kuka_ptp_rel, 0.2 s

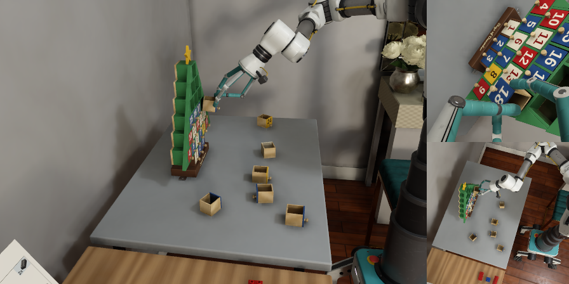R joints 81 54 -99 125 34 -69 81, 650 -172 193, 65 3 -76, 76 5 65, 45, tips 0 30 179, 25 13 202, -26 13 201. Torso joints 387. Camera 515 976 653, 12 -88 -47, -99 -12 -5

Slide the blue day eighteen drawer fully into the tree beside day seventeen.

PTP_REL {A1 -0.20, A2 0.12, A3 0.00, A4 -0.35, A5 -0.12, A6 0.41, A7 -0.21}
GRIP(29.7)
